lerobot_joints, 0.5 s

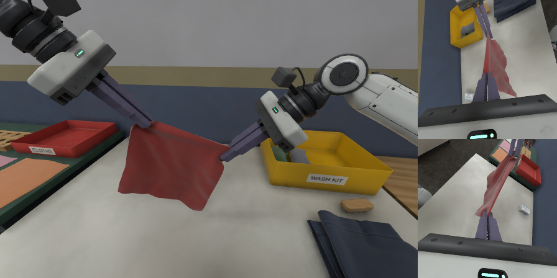R joints 90 43 -64 101 109 -73 -42, 483 -44 242, 15 68 -72, 95 10 29, 3. L joints 96 43 -48 97 100 -99 -43, 491 146 331, 34 -48 -81, -90 10 -43, 4. Torso joints 286. Base. Head 0 29. Camera 161 0 462, 88 0 -48, 0 -100 0
{"right_j1.pos": 90.1, "right_j2.pos": 43.2, "right_j3.pos": -64.3, "right_j4.pos": 100.9, "right_j5.pos": 108.7, "right_j6.pos": -73.4, "right_j7.pos": -42.3, "right_grip.pos": 2, "left_j1.pos": 95.7, "left_j2.pos": 43.3, "left_j3.pos": -48.0, "left_j4.pos": 96.8, "left_j5.pos": 99.5, "left_j6.pos": -98.7, "left_j7.pos": -43.3, "left_grip.pos": 3, "t1.pos": 286.0, "forward.pos": 0.0, "left.pos": 0.0, "turn_left.pos": 0.0, "pan.pos": 0.0, "tilt.pos": 28.6}

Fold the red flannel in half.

{"right_j1.pos": 103.5, "right_j2.pos": 38.3, "right_j3.pos": -69.1, "right_j4.pos": 102.1, "right_j5.pos": 99.4, "right_j6.pos": -82.9, "right_j7.pos": -29.0, "right_grip.pos": 1, "left_j1.pos": 97.4, "left_j2.pos": 42.9, "left_j3.pos": -52.7, "left_j4.pos": 101.4, "left_j5.pos": 94.5, "left_j6.pos": -99.5, "left_j7.pos": -35.6, "left_grip.pos": 4, "t1.pos": 286.9, "forward.pos": 0.0, "left.pos": 0.0, "turn_left.pos": 0.0, "pan.pos": 0.1, "tilt.pos": 28.6}
